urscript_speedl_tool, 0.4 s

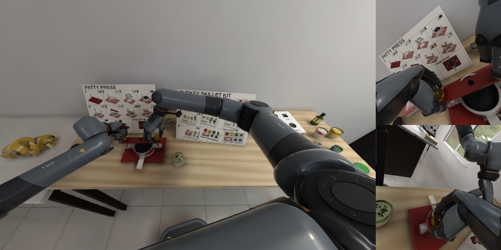R -161 517 380, -1 100 1, -75 0 -67, 33, tips 17 22 124, 26 72 125, 6 72 125, -13 41 66. L -330 517 379, 2 100 0, 20 0 -98, 33, tips 17 -22 124, 26 -71 125, 6 -71 125, -13 -40 67. Base. Camera 645, 0 74 67, 100 0 0

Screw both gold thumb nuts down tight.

speedl(in_tool([-0.001, -0.002, 0.000, -0.01, 0.01, -0.69]), a=5) # right
rq_move(168) # right
set_thumb([0.000, 0.000, 0.000]) # right
set_index([0.000, 0.000, 0.000]) # right
set_middle([0.000, 0.000, 0.000]) # right
set_ring([0.000, 0.000, 0.000]) # right
speedl(in_tool([0.001, -0.002, 0.001, 0.01, 0.00, -0.69]), a=5) # left
rq_move(168) # left
set_thumb([0.000, 0.000, 0.000]) # left
set_index([0.000, 0.000, 0.000]) # left
set_middle([0.000, 0.000, 0.000]) # left
set_ring([0.000, 0.000, 0.000]) # left
set_base([0.000, 0.000, 0.000])
